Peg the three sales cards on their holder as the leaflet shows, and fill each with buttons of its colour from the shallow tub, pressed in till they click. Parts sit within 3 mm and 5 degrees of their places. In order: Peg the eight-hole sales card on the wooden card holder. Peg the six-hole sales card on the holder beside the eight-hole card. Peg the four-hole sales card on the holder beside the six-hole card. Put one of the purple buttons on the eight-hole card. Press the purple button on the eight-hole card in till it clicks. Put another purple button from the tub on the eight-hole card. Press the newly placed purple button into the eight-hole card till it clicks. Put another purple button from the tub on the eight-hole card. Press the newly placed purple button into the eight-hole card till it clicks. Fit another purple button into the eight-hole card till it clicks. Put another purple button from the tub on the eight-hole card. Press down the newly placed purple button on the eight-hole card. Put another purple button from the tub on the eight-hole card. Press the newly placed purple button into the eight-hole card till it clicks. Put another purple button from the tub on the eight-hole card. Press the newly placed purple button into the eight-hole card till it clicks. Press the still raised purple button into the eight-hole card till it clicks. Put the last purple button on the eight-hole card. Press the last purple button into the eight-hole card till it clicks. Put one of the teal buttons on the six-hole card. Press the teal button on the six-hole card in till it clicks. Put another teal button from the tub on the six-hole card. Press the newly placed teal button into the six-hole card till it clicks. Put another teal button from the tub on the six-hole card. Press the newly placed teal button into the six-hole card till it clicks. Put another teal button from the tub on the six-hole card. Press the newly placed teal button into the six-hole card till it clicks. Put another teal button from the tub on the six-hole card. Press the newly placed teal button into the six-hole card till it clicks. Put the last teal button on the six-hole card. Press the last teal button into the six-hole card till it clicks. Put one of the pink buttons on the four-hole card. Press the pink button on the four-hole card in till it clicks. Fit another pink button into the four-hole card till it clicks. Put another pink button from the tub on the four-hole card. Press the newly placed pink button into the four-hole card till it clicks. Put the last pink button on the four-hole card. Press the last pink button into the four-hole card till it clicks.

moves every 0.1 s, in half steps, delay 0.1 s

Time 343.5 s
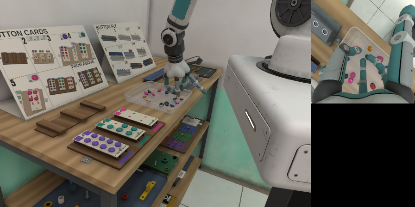C524 R532584484522594525437534430023t500481646i606465635m511517646r489516646l392465633e539441413

R494488492t500490501m506507501r494508501
R496490492t500489500m507509500r493510500
R499494496t500492500i503499497
Rt500495500
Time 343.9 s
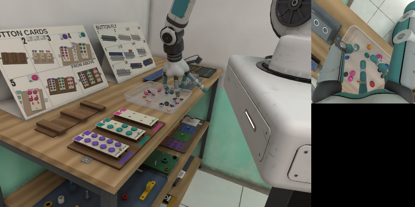C524 R531583483522594525437534430044t500469647i612464630m517524646r483524647l388463629e539440412

hold
Rm501501500
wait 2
R501494496500508500500
R501492496500516500500
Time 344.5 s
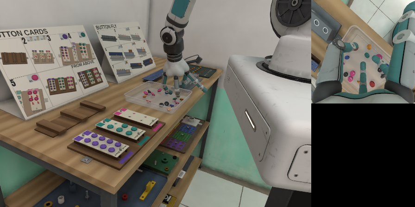C524 R531583483522594525437534430052t500466647i611464631m520527646r480527647l388463629e539440412

R501492496500526500500
R504494495500534500500
R504494495500538500500
R504494495500538500500
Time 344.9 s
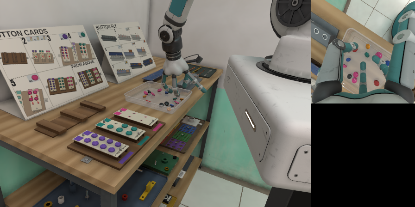C524 R532581482527594521426534442052t500466647i611464631m520527646r480527647l388463629e538441412

R504496495499538502500
R504496495499538502500
R504496495498538499500
R502496494498536499500
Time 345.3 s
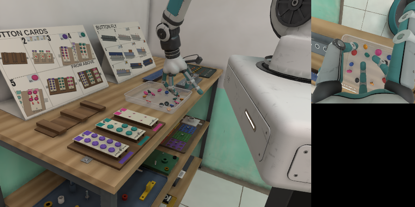C524 R532581481531594512412533466052t500466647i611464631m520527646r480527647l388463629e538443414

R502496494499536502500
R502496492501538503500
R502494492500538500500
R502494494500538500500
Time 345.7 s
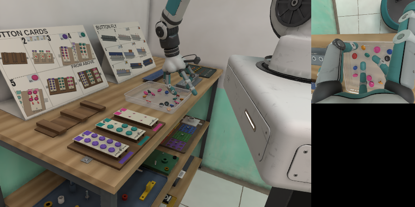C524 R533580480532595503406532491052t500466647i611464631m520527646r480527647l388463629e538445415

R499496496499538502500
R500496494499538502500
R500496494500536500500
R502496494500536500500
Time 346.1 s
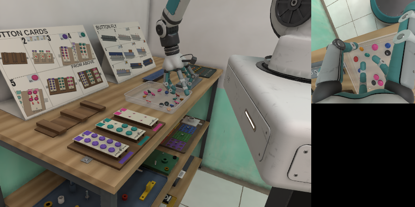C524 R533580479531595494407532518052t500466647i611464631m520527646r480527647l388463629e538447417

R500496494499538502500
R500496494499538502500
R499496496502538501500
R499496496502536501500
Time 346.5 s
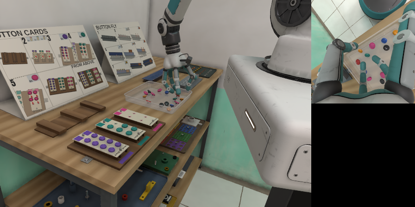C524 R532579478527595484417531546052t500466647i611464631m520527646r480527647l388463629e540449418

R498496493500536500500
R497496495499538502500
R499496496499538502500
R499496496500538500500
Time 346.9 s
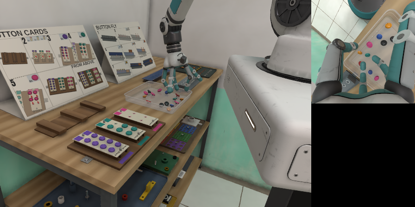C524 R531579477522595478433531567052t500466647i611464631m520527646r480527647l388463629e541450420

R497496495502538501500
R497496497502538501500
R499496497500536500500
R497496497499536502500
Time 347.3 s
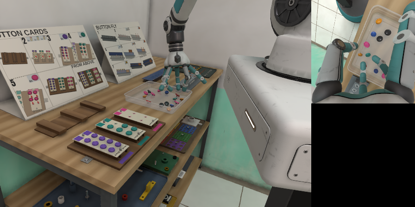C524 R531578476516595474451530582052t500466647i611464631m520527646r480527647l388463629e543450420

R497498497501538503500
R497498497502538501500
R497498497500538500500
R497496497500538500500
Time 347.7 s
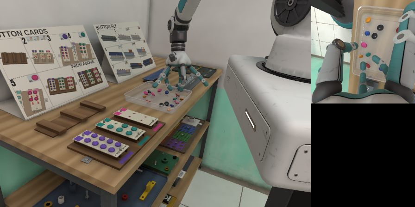C524 R530578476507595471475530592052t500466647i611464631m520527646r480527647l388463629e545450421

R498498499502538501500
R496498499502536501500
R496498499500536500500
R496498499500538500500
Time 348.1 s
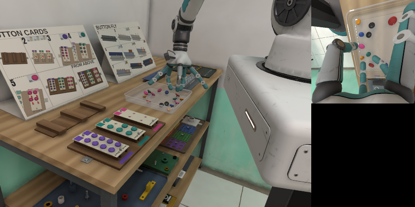C524 R528578476499596471502529596052t500466647i611464631m520527646r480527647l388463629e547449421

R496498499502538501500
R496498499502538501500
R498500499502538501500
R497500501502538501500
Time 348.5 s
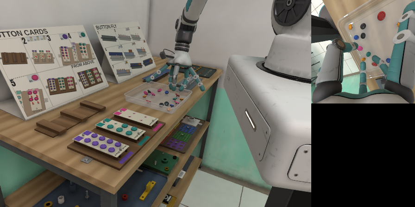C524 R527578476490596473532529590052t500466647i611464631m520527646r480527647l388463629e549448421

R496500501500536500500
R496500501500536500500
R497500501500538500500
R497500501502538501500
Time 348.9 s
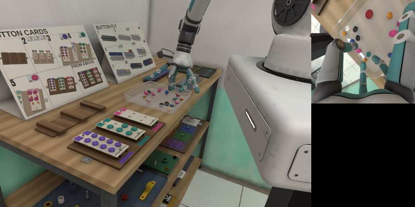C524 R526579477485596476553528580052t500466647i611464631m520527646r480527647l388463629e550447420

R497500501502538501500
R497500503500538500500
R497500501500538500500
R497500501501536498500
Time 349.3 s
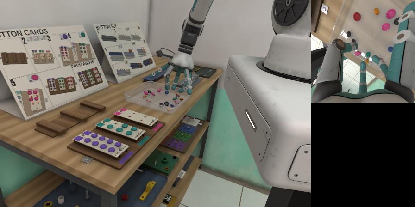C524 R525579478478596483576528559052t500466647i611464631m520527646r480527647l388463629e552445419

R497500503503536499500
R497500503502538501500
R499500504500538500500
R499502502500538500500
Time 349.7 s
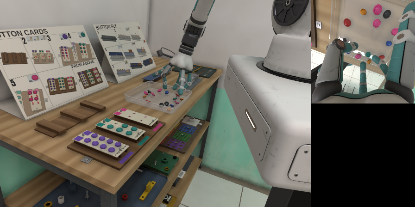C524 R524580479475596489588527539052t500466647i611464631m520527646r480527647l388463629e552443418

R499502502501538498500
R499500502501536498500
R499500504500536500500
R501500504500538500500
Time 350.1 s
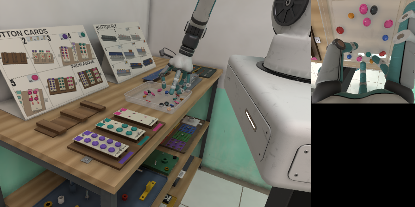C524 R524580480474597496596526513052t500466647i611464631m520527646r480527647l388463629e552442417

R501500503501538498500
R501500503501538498500
R501502503500538500500
R501502503500536500500
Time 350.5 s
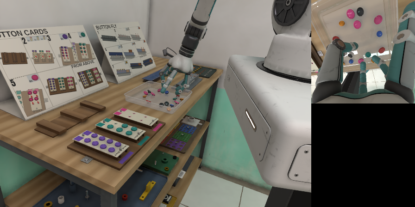C524 R524581481475597504596526486052t500466647i611464631m520527646r480527647l388463629e552441416

R501500504501536498500
R501500504501538498500
R503502503500538500500
R504502501500538500500
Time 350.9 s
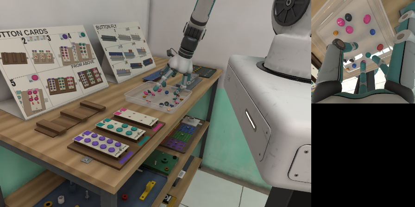C524 R524581483477597510588525460052t500466647i611464631m520527646r480527647l388463629e551440415

R503500503501538498500
R503500503501536498500
R504502501500536500500
R504502501500536500500
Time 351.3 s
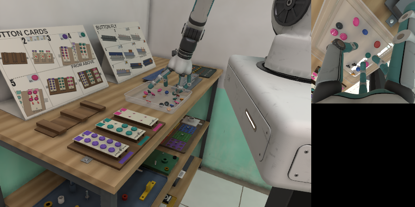C524 R525582484481597516574525437052t500466647i611464631m520527646r480527647l388463629e550439415

R504500501500534500500
R502500501500528500500
R503500499501516498500
hold
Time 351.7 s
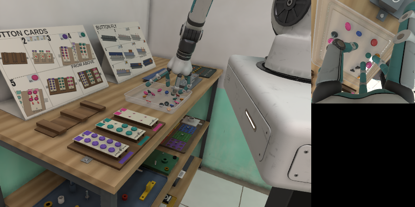C524 R526582485486597520556525421052t500466647i611464631m520527646r480527647l388463629e549439414

R501498498500500500500
hold
hold
R501502498500504500500
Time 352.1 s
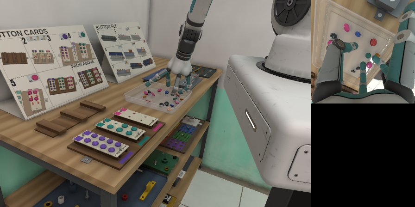C524 R526583485487597520555524420052t500466647i611464631m520527646r480527647l388463629e549439414

R501504498500508500500
R501504498
hold
hold
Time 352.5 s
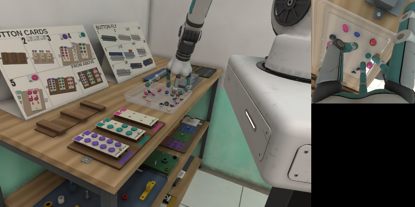C524 R526584485487597520552524418052t500466647i611464631m520527646r480527647l388463629e548440415

hold
R499510504
R496522507
R496524505
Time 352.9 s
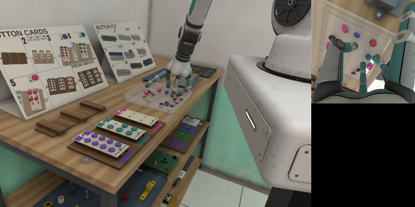C524 R526585485487597520552524418052t500466647i611464631m520527646r480527647l388463629e548440415

R500516500t500502500m499499500r501498500
R503506497t500501500r501499500
R504502493t500503499i499500500m498498499r502498499l503501503
R504502493t500502500i502499498m499498500r502498500l499500500
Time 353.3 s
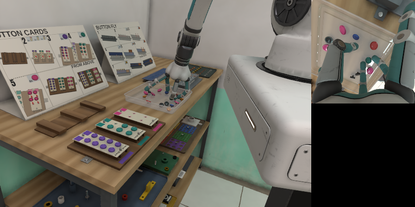C524 R526589486487597521552524418049t500468646i611464631m519526646r481526647l388463629e548443417

R502502492t500506500m497496500r503495500
R502502492t500508501m495494501r505493501
R502500494t500510500m494492500r506491500
R503500497t500502499i500500499m499499499r501498499l501500501
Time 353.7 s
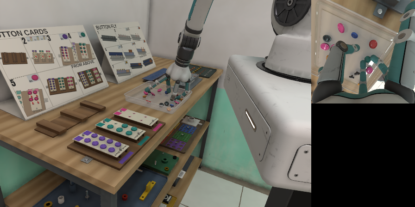C524 R526589485487597521552524418038t500474647i612463630m517522647r484521647l387463629e548443417

Ri498501502r501500498l504501503
Ri497501503m500502499l504501504
Rt500502499i498501502m497498499r503499499l504501504
Rt500503500l505502504
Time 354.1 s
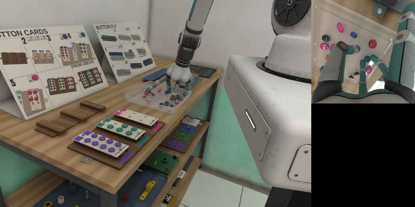C524 R526590485487597520552524418036t500475646i609464633m517522646r484520646l390464632e548444417

Ri499500501l502501502
hold
Ri499500501m498499500
hold
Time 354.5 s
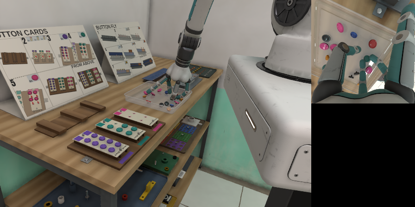C524 R526590485487597521552524418032t500478646i608465633m516520646r485519646l393466635e548444417

hold
hold
hold
R501496498
R501494498
